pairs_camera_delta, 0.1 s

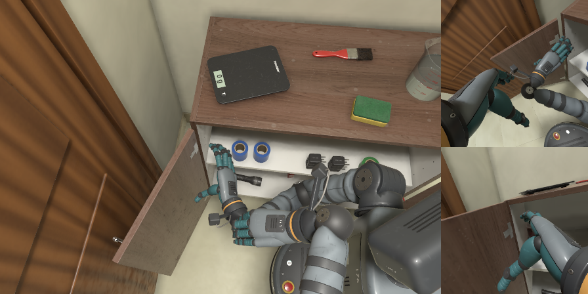R -55 73 971, -70 -22 68, 28 -96 -2, 96, tips 15 -36 106, 21 129 107, 4 131 108, -13 131 104, -31 125 83. L 99 183 745, 4 41 91, 99 11 -9, 96, tips 15 12 123, 21 -106 124, 4 -106 125, -13 -107 122, -28 -104 102. Camera 1168, -4 -40 -91

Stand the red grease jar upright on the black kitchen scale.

R: position x=+2 y=-3 z=+5 rotation rx=-0.7 ry=+0.5 rz=+0.1 thumb thumb_x=+0 thumb_y=+0 thumb_z=+0 middle middle_x=+0 middle_y=+0 middle_z=+0 ring ring_x=+0 ring_y=+1 ring_z=+0 little little_x=+0 little_y=+0 little_z=+0 | L: position x=+0 y=+0 z=+1
